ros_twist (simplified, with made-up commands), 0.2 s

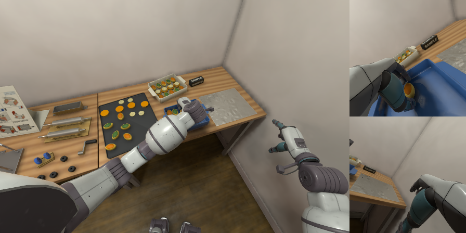R 516 -413 935, 56 -1 -83, 83 -2 56, 86, tips 21 -14 152, 22 130 153, 9 54 93. L 675 39 836, 17 10 -98, -84 -50 -20, 55, tips 21 -20 153, 34 -95 155, 9 -95 155. Base. Head 9 53. Camera 129 11 1518, 59 9 -80, 15 -99 0

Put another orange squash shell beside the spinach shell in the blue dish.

right_twist: {linear: {x: 0.000, y: 0.000, z: 0.000}, angular: {x: 0.00, y: 0.00, z: 0.00}}
right_gripper: {position: 0.086}
right_thumb: {thumb_x: 0.000, thumb_y: 0.000, thumb_z: 0.000}
right_index: {index_x: 0.000, index_y: 0.000, index_z: 0.000}
right_middle: {middle_x: 0.000, middle_y: 0.000, middle_z: 0.000}
left_twist: {linear: {x: 0.006, y: 0.004, z: 0.074}, angular: {x: 0.24, y: -0.36, z: 0.01}}
left_gripper: {position: 0.054}
left_thumb: {thumb_x: 0.000, thumb_y: 0.000, thumb_z: 0.000}
left_index: {index_x: 0.000, index_y: 0.000, index_z: 0.000}
left_middle: {middle_x: 0.000, middle_y: 0.000, middle_z: 0.000}
cmd_vel: {linear: {x: 0.000, y: 0.000}, angular: {z: 0.00}}
head: {pan: 0.00, tilt: 0.00}
